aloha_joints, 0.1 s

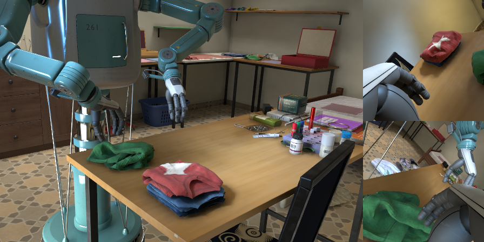R joints 49 33 -56 68 100 -75 -87, 453 -156 112, -4 14 -99, -25 96 14, 39, tips 15 20 124, 21 74 125, 4 74 125. L joints 83 33 -124 113 9 -59 105, 446 103 124, 14 -4 -99, -95 27 -14, 40, tips 15 -19 124, 21 -74 125, 4 -75 125. Torso joints 376. Base. Camera 1319 -619 440, -73 63 -28, 64 77 4
[1.451, 0.572, -2.164, 1.980, 0.150, -1.033, 1.826, 0.42, 0.015, -0.019, 0.124, 0.021, -0.074, 0.125, 0.004, -0.075, 0.125, 0.860, 0.568, -0.976, 1.191, 1.738, -1.310, -1.521, 0.41, 0.015, 0.020, 0.124, 0.021, 0.074, 0.125, 0.004, 0.074, 0.125, 0.376, 0.000, 0.000, 0.000]

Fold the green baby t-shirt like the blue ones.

[1.419, 0.534, -2.150, 1.991, 0.138, -1.091, 1.840, 0.42, 0.015, -0.018, 0.124, 0.021, -0.074, 0.125, 0.004, -0.075, 0.125, 0.840, 0.587, -0.969, 1.219, 1.740, -1.294, -1.511, 0.42, 0.015, 0.019, 0.124, 0.021, 0.074, 0.125, 0.004, 0.074, 0.125, 0.376, 0.000, 0.000, 0.000]
